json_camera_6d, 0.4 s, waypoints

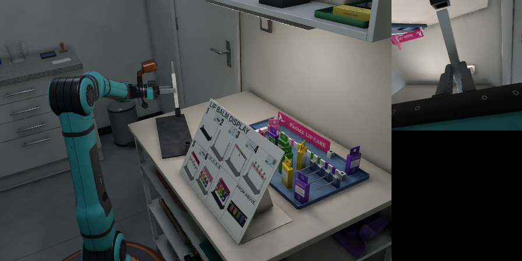R -108 -191 1706, 98 -7 16, -17 -47 87, 15. Base. Camera 809, -8 -87 -49
{"arm": {"position": [-0.108, -0.191, 1.706], "rotation": [-0.008, 0.881, 0.474, -0.173, -0.468, 0.867], "gripper": 0.015}, "base": [0.000, 0.000, 0.000]}

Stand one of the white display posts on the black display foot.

{"arm": {"position": [-0.107, -0.184, 1.710], "rotation": [-0.009, 0.881, 0.473, -0.173, -0.468, 0.867], "gripper": 0.000}, "base": [0.001, 0.001, 0.000]}
